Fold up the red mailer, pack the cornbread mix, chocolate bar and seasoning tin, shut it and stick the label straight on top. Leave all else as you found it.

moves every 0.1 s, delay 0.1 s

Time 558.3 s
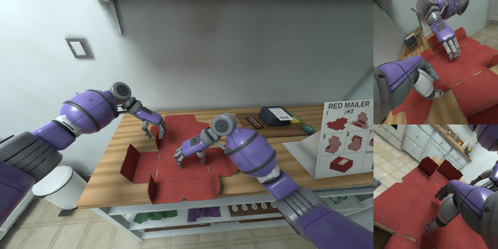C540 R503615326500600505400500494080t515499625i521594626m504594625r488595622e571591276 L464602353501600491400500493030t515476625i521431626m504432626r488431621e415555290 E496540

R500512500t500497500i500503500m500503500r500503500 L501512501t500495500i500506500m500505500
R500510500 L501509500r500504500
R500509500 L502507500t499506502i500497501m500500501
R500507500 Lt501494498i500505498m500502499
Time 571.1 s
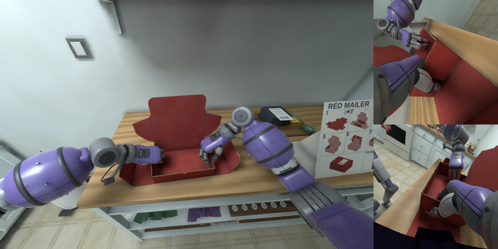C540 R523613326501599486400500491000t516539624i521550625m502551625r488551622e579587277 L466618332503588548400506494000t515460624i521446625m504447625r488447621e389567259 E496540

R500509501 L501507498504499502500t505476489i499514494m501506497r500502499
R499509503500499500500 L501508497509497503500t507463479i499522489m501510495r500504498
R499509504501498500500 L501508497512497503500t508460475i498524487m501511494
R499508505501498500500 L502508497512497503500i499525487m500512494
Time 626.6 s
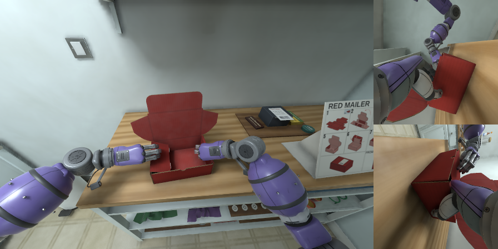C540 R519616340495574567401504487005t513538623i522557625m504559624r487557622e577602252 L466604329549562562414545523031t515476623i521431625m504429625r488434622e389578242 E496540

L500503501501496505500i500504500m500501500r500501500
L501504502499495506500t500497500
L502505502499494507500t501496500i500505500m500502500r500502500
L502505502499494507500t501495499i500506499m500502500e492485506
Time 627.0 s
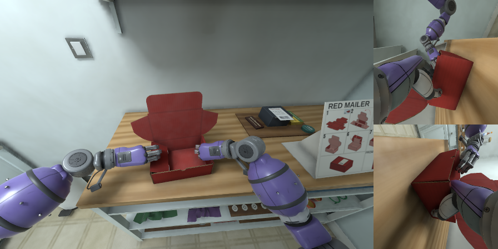C540 R519616340495574567401504487005t513538623i522557625m504559624r487557622e577602253 L465605329540564565410538518028t514473624i521432625m504430625r488434622e387576242 E496540

L502504502499494507500t501494499i500506499m500503500r500502500
L502504502498494507500t502492499i500506499m500503500r500502500
L502504501498494506500t502492499i500506499m500503500
L502504501499494506500t503491498i500506499m500503500r500502500
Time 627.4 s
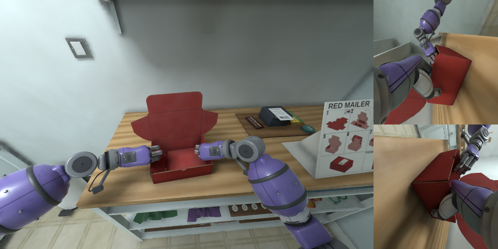C540 R519616340495574567401504487005t513538623i522557625m504559624r487557622e577602253 L465606330527568568405529509022t514471623i521436625m504433625r488437622e384569244 E496540

L503503501499496504500t503489497i500507498m500503499r500502500e499495506
Lt504488497i500508498m500503499r500502500
Rr501497499 Lt504487497m500503499r500502500
Lt504486496i500508498
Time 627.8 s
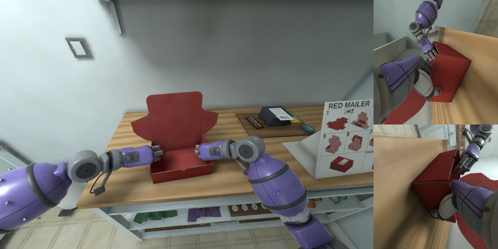C540 R520615340495574567401504487005t513538623i522557624m504559624r487557622e577602253 L465606330519570568403523503017t513469623i521438624m504436624r488439622e383566246 E496540

Lt504485496m500502500
hold
Lt504488497i499506498m500499500
L502503501t504492498i499504498
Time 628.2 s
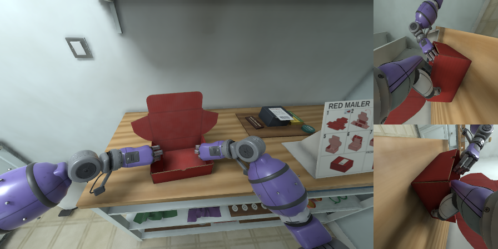C540 R520615340495574567401504487005t513538623i522557625m504559624r488558622e577602253 L465606330519570568403523503015t513469623i521439625m504439624r488440622e383566246 E496540

L501506502500500501500i499504499m500498501
L499510503t504493499i500504499
L497513504499500501500t504494499
L497514504t504495499
L498514502498498505500t503496499
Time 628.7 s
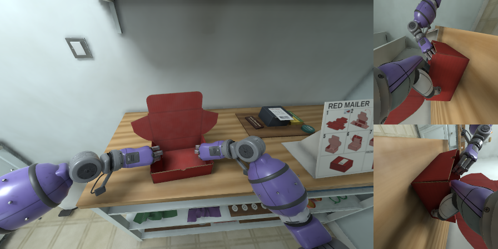C540 R519615340495574567401504487005t513538623i522557625m504559624r488558622e577602253 L465608331518570569403523503016t514467623i520436625m504437625r488440622e383567246 E496540

L500515501497494509500
Ri499493497r500498499 L500514501498493508500t501497499
L499513501m500501499
L498511501499498502500r500502499
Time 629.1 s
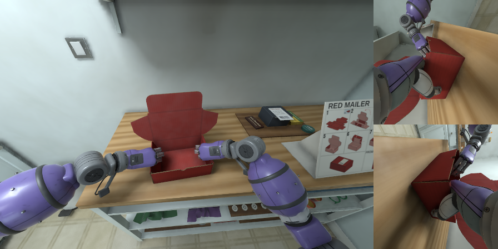C540 R519615340495574567401504487005t513538623i522557624m504559624r488558622e577602253 L465612331509572569401515497017t515468623i521434625m504436625r488440622e385570247 E496540

hold
Li500509498
hold
hold
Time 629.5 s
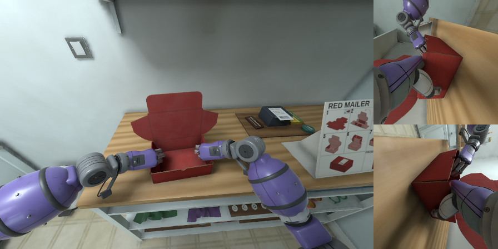C540 R519615340495574567401504487005t513538623i521557624m504559624r487558622e577602253 L465613331507572569401514495017t515468623i521436625m504437624r487440621e386571247 E496540

hold
L497506500
L497507500
hold
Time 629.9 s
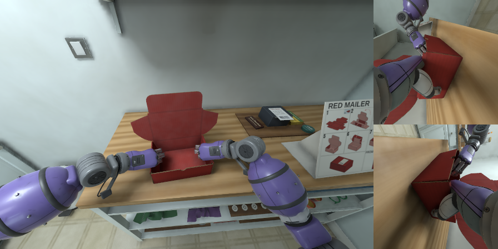C540 R519615340495574567401504487005t513538623i521557624m504559624r487558622e577602253 L465613331507572569401514495016t515468623i521436625m504437624r487440621e386571247 E496540

L497508500
L497509500
L497511500
L497512500
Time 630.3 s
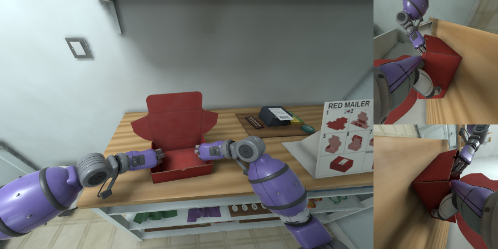C540 R519615340495574567401504487005t513538623i521557624m504559624r487558622e577602253 L465613331507572569401514495016t515468623i521437625m504437624r487440621e386571247 E496540

L497514500t502495499i500508498
L498514500499498504500t501492498i500506498
L498513500498496507500m500501500
L499512500499495508500
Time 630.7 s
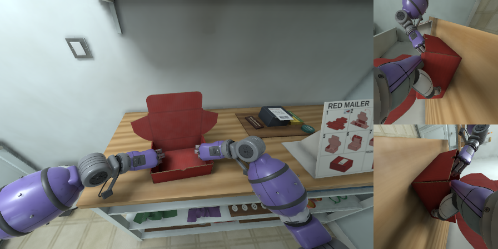C540 R519616340495574567401504488005t513538623i521557624m504559624r487558622e576602253 L465614331504573568401512493014t514468623i521439625m504437624r487441621e386573247 E496540

L500511501500494508500
Lt503494499
L499509501501498503500
Li500503500
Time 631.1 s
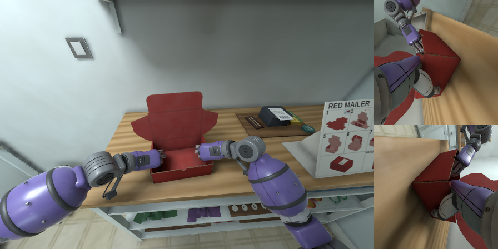C540 R519615340495574567401504488005t513538623i521557624m504559624r487558622e577602253 L464615331494575566401504486011t513466623i521441624m504438624r487442621e389577248 E496540

hold
Lt503491498i500505499m500502500
L499504500501499502500t503483494i500510497m500504499r500501500
L499501501501498503500t504480493i500511496m500504499r500502500
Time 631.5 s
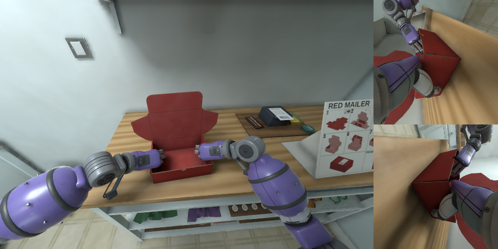C540 R519615340495574567401504488005t513538623i521557624m504559624r487558622e577602253 L464615331493575566401503485011t513465623i521441624m504438624r487442621e390577248 E496540

L500501501501498503500t504480493i499513496m500505499
Li499513495r501503499
Lt503481492i499513495m500504499r501504499
Lt503480492i499514495m500504499
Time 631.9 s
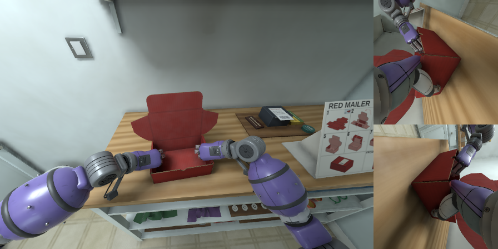C540 R520615340495574567401504488005t513538623i521557624m504559624r487558622e577602252 L464615331489575565401500483005t514463623i521443625m504442624r487442621e391578248 E496540

Lr500503499
Li499513495r500503499
hold
hold
L500501501501503496500t502483493i500510496m500502499
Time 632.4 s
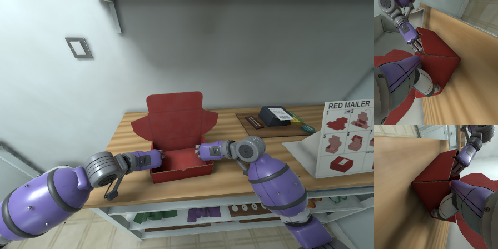C540 R520615340495574567401504488005t513538623i521557624m504559624r487558622e577602253 L464615331489575566401500483005t514463623i521444625m504443624r488443621e391578248 E496540

L499501500502507493500t502486495i500509497m500501500r500502499
L498501500502508491500t502487496i500507498
L498502500502508491500t501488496i499506498m500499500r500501500
L497505501502506494500t501488496i499505498
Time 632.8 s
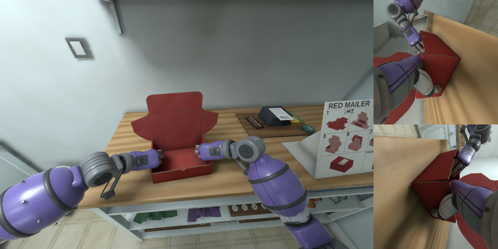C540 R519615340495574567401504487005t513538623i521557624m504559624r487558622e577602252 L464615331499575567401508490006t514465624i521444625m504443624r488444621e388574247 E496540

L498508500i499504498m500500499
L499511500t500488496
L499513500
L499513499501500502500t502489497m500500501
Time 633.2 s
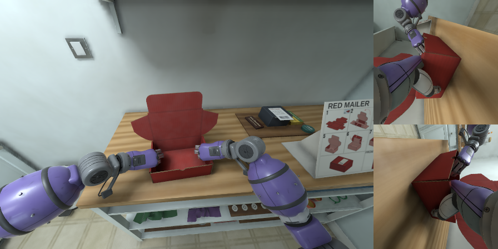C540 R519615340495574567401504488005t513538623i521558624m504559624r487558622e576602253 L464615331505574567401513493008t514466624i521445624m504443623r488444621e386572247 E496540

L500513500501497505500
L501513500501496507500
L501512500501497506500
L500506500503503499500
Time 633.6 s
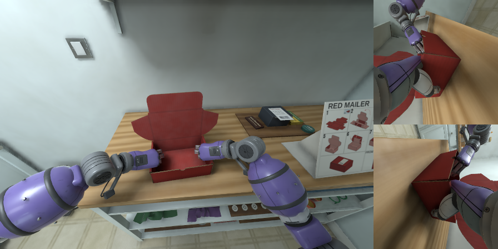C540 R520615340495574567401504488005t513538623i521557624m504559624r487558622e577602253 L464615331497575566401507488006t512465623i520445624m504443624r488444621e389575248 E496540

L498501500504508492500
Rm500498499 L497503501504507493500
L498507501
L498510500502502499500t501489497
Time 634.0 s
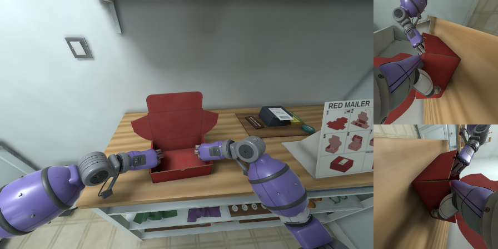C540 R519615340495574567401504488005t513538623i521558624m504559624r487558622e577602252 L464615331504574567401512493007t514466624i520446624m504443624r488444621e386572247 E496540

L498513500i500502500
L499513500501500502500t502489497
L500513500501497505500i500502499
L501513500501496507500
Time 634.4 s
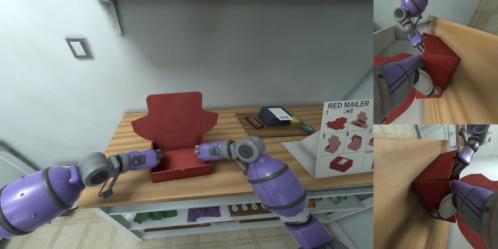C540 R519615340495574567401504488005t513538623i521558624m504559624r487558622e576602253 L464615331503575567401511492007t513466624i520446624m504443624r488444621e387573247 E496540

L501512500501495507500
L501511501501497505500
hold
hold
